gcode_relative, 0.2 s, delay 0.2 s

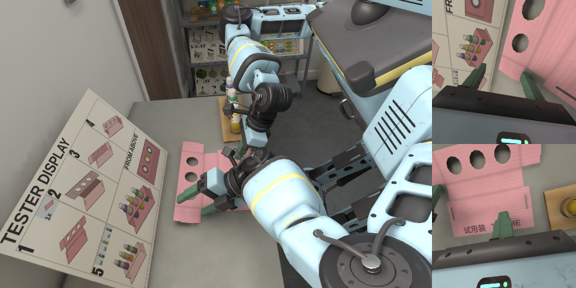R 423 65 48, 41 2 -91, 6 -100 1, 0. L 542 228 51, 81 2 -59, -59 -4 -81, 75. Base. Camera 437 568 594, 7 -71 -70, -100 -1 -9

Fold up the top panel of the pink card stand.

T2 G91 G1 X14.5 Y-3.0 Z6.1 A-8.0 B7.0 C13.6 S74.6
